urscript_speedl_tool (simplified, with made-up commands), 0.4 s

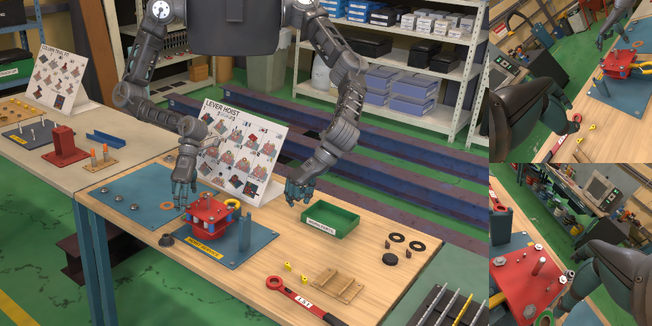R -163 827 1333, 1 100 -1, -27 -1 -96, 96, tips 15 -12 123, 23 103 125, 6 103 126, -10 40 66. L 168 732 1177, 0 100 1, 93 -1 37, 17, tips 15 -25 125, 15 -70 125, 6 -43 74, -10 -40 66. Base. Camera 947, 1 46 89, 100 -2 0

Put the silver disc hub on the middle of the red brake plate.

right: speedl(in_tool([-0.063, -0.050, -0.026, 0.00, 0.00, -0.02]), a=5)
right: rq_move(59)
right: set_thumb([0.001, 0.041, 0.004])
right: set_index([0.000, -0.038, 0.003])
right: set_middle([0.000, -0.041, 0.000])
right: set_ring([0.000, 0.000, 0.000])
left: speedl(in_tool([0.000, 0.000, 0.000, 0.00, 0.00, 0.00]), a=5)
left: rq_move(211)
left: set_thumb([0.000, 0.000, 0.000])
left: set_index([0.000, 0.000, 0.000])
left: set_middle([0.000, 0.000, 0.000])
left: set_ring([0.000, 0.000, 0.000])
set_base([0.000, 0.000, 0.000])
